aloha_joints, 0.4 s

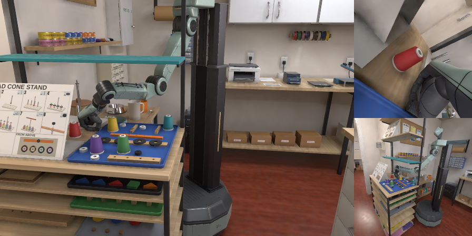R joints -18 36 66 -42 -101 54, 690 52 862, -26 -21 -94, 61 -79 0, 0, tips 23 47 129, 25 63 131, 8 52 82, -13 50 74. Torso joints 647. Base. Camera 1096 1293 1327, -57 -76 -31, -80 60 0
[-0.309, 0.622, 1.152, -0.735, -1.766, 0.951, 0.00, 0.023, 0.047, 0.129, 0.025, 0.063, 0.131, 0.008, 0.052, 0.082, -0.013, 0.050, 0.074, 0.647, 0.000, 0.000, 0.000]

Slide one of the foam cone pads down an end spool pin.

[-0.299, 0.580, 1.227, -0.740, -1.786, 0.919, 0.00, 0.025, 0.061, 0.121, 0.028, 0.050, 0.122, 0.008, 0.052, 0.081, -0.013, 0.050, 0.072, 0.647, 0.000, 0.000, 0.000]
